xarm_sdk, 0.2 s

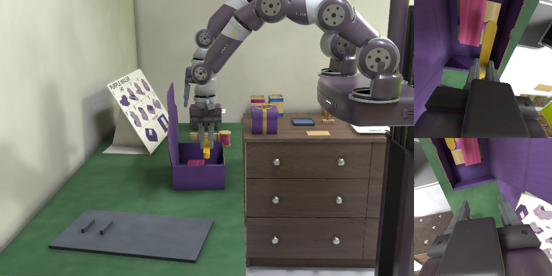R 552 -125 214, 14 4 -99, 99 -2 14, 62. L 518 60 130, -1 1 -100, -100 1 1, 17. Base. Camera 495 1422 561, 1 -96 -29, -100 -1 -2
right.set_servo_cartesian([552.0, -125.3, 214.2, 172.1, -2.4, 89.5])
right.set_gripper_position(559)
left.set_servo_cartesian([517.7, 60.3, 129.8, 179.5, 0.4, -90.6])
left.set_gripper_position(152)
base.move(0.0, 0.0, 0.0)

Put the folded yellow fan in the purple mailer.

right.set_servo_cartesian([589.9, -155.1, 236.1, 171.0, -2.6, 89.5])
left.set_servo_cartesian([532.5, 15.7, 116.9, 179.7, 0.0, -90.6])
left.set_gripper_position(0)
base.move(-0.2, -0.1, 0.0)
